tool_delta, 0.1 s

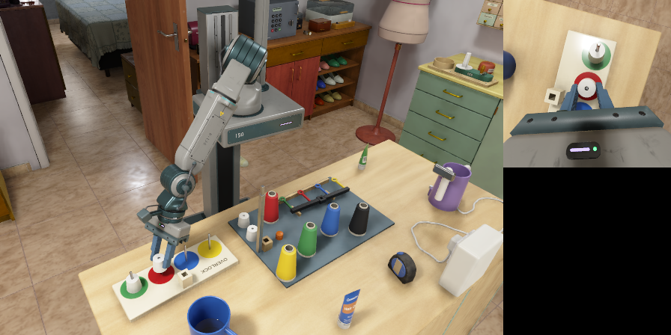R -216 770 658, -22 91 -34, -83 0 56, 34. Base. Camera 839, 2 58 82, 100 -3 0

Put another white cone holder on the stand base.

R492500518500500500494 B500500500
